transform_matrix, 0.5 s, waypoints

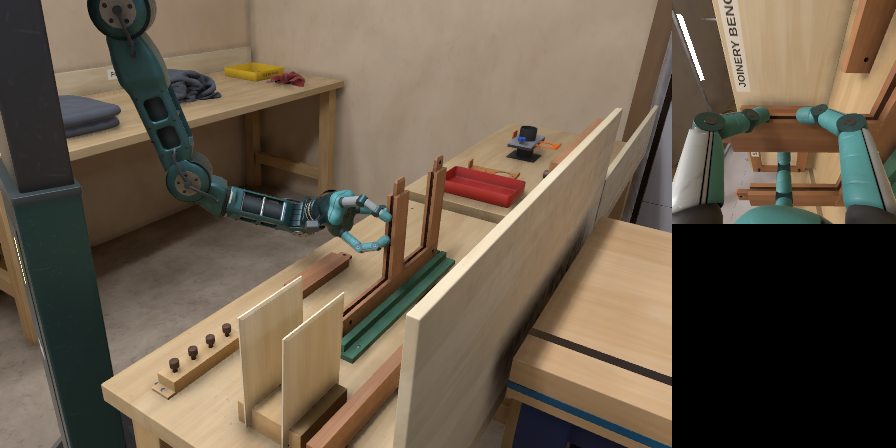R 429 -375 954, 37 -93 0, 45 18 -87, 51, tips 0 -28 149, 22 13 149, -41 24 153. Base. Camera -242 -1106 1422, 54 73 -43, 81 -58 3
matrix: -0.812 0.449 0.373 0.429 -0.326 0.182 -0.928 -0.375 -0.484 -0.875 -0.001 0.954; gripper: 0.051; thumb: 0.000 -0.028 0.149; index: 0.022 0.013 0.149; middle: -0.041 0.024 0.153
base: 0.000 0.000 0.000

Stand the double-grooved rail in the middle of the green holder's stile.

matrix: -0.812 0.448 0.374 0.421 -0.324 0.187 -0.928 -0.353 -0.485 -0.874 -0.007 0.951; gripper: 0.095; thumb: 0.000 -0.057 0.152; index: 0.048 0.027 0.152; middle: -0.048 0.028 0.153
